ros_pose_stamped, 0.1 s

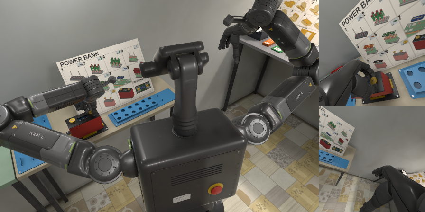R 359 -298 339, 0 0 -100, 100 0 0, 96, tips 15 -12 123, 21 106 124, 4 106 125, -13 107 122, -28 104 102. L 438 282 103, 0 0 -100, -84 -54 0, 15, tips 15 -31 123, 23 -63 125, 5 -61 124, -10 -40 59, -21 -41 53. Base. Camera -308 160 761, 71 -18 -67, -27 -96 -2
right_pose: {position: {x: 0.3592, y: -0.2984, z: 0.3393}, orientation: {x: -0.707, y: -0.707, z: -0.001, w: 0.002}}
right_gripper: {position: 0.0960}
right_thumb: {thumb_x: 0.0149, thumb_y: -0.0120, thumb_z: 0.1231}
right_index: {index_x: 0.0211, index_y: 0.1057, index_z: 0.1242}
right_middle: {middle_x: 0.0039, middle_y: 0.1063, middle_z: 0.1253}
right_ring: {ring_x: -0.0125, ring_y: 0.1067, ring_z: 0.1216}
right_little: {little_x: -0.0281, little_y: 0.1044, little_z: 0.1022}
left_pose: {position: {x: 0.4382, y: 0.2824, z: 0.1033}, orientation: {x: -0.877, y: 0.481, z: 0.003, w: 0.001}}
left_gripper: {position: 0.0154}
left_thumb: {thumb_x: 0.0151, thumb_y: -0.0314, thumb_z: 0.1234}
left_index: {index_x: 0.0234, index_y: -0.0628, index_z: 0.1250}
left_middle: {middle_x: 0.0054, middle_y: -0.0606, middle_z: 0.1236}
left_ring: {ring_x: -0.0096, ring_y: -0.0403, ring_z: 0.0587}
left_little: {little_x: -0.0214, little_y: -0.0407, little_z: 0.0530}
base: {forward: 0.0000, left: 0.0000, turn_left: 0.000}

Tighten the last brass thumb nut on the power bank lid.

right_pose: {position: {x: 0.3594, y: -0.2980, z: 0.3394}, orientation: {x: -0.707, y: -0.707, z: -0.001, w: 0.002}}
left_pose: {position: {x: 0.4385, y: 0.2833, z: 0.1034}, orientation: {x: -0.735, y: 0.679, z: 0.003, w: 0.001}}
left_gripper: {position: 0.0002}
left_thumb: {thumb_x: 0.0171, thumb_y: -0.0484, thumb_z: 0.1184}
left_index: {index_x: 0.0224, index_y: -0.0518, index_z: 0.1220}
left_middle: {middle_x: 0.0054, middle_y: -0.0556, middle_z: 0.1216}
left_ring: {ring_x: -0.0096, ring_y: -0.0410, ring_z: 0.0571}
left_little: {little_x: -0.0214, little_y: -0.0412, little_z: 0.0516}
base: {forward: 0.0000, left: -0.0001, turn_left: 0.000}
